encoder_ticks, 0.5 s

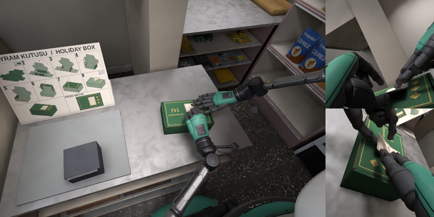R joints -60 139 23 95 11 24 76, 490 -190 53, 2 10 -100, 40 91 9, 30, tips 56 104 74, 27 144 97, 4 154 101, -18 145 98, -40 123 85. L joints 11 8 -57 100 103 54 -88, 481 -76 102, 81 -16 -57, -58 -9 -81, 8, tips 15 -30 125, 15 -62 125, 7 -44 74, -10 -40 66, -21 -39 60. Torso joints 284. Base. Camera 148 205 696, 54 -21 -81, -29 -95 5
1361,3627,2312,3125,2174,2322,2916,30,56,104,74,27,144,97,4,154,101,-18,145,98,-40,123,85,2178,2138,1402,3187,3218,2657,1048,8,15,-30,125,15,-62,125,7,-44,74,-10,-40,66,-21,-39,60,284,0,0,2048

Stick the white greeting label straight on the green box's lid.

1327,3625,2328,3106,2177,2319,2900,30,56,104,75,27,143,97,4,152,103,-18,144,98,-40,123,85,2179,2138,1403,3185,3219,2656,1049,8,15,-30,124,16,-62,126,7,-44,74,-10,-40,66,-21,-39,60,284,0,0,2048
